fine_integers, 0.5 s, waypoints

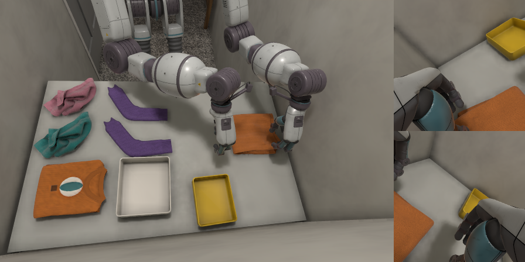R 692 84 91, -14 0 -99, 99 -8 -14, 31, tips 22 32 153, 30 83 155, 6 84 154. L 740 307 99, -14 1 -99, -99 9 14, 38, tips 21 -29 154, 30 -87 155, 6 -87 154. Base. Camera 939 -178 822, -37 23 -90, 28 95 13
69185,8417,9090,-22368,-20566,1555,3118,2176,3219,15294,2974,8339,15459,573,8415,15437,73999,30740,9852,20562,-22417,-1528,3785,2115,-2860,15359,3004,-8675,15453,603,-8696,15447,0,0,0

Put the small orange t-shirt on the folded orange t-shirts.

66815,14638,9032,-21471,-21582,1636,3145,2169,3197,15296,2972,8342,15462,571,8422,15436,69603,37384,9853,21465,-21410,-1514,3797,2107,-2844,15346,3030,-8746,15439,607,-8759,15431,1238,-145,-821
